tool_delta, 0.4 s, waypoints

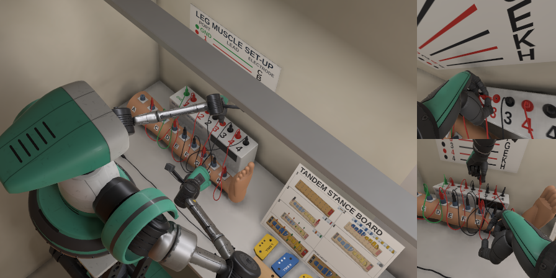R 18 1466 883, -26 86 45, 75 -11 65, 11, tips 17 28 106, 17 66 107, 6 44 74, -10 40 66, -21 39 59. L 132 1419 1125, 7 100 0, -13 1 -99, 1, tips 18 -33 108, 18 -54 110, 7 -45 63, -10 -42 56, -22 -42 51. Base. Camera 2420, 5 81 58, 100 -6 0

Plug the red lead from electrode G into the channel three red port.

R500500500500500500499t500499500i500500500m500500500r500500500l501500499 L505491514502488486499t502478485i506523481m500500501r500500500l501500500 B500500500
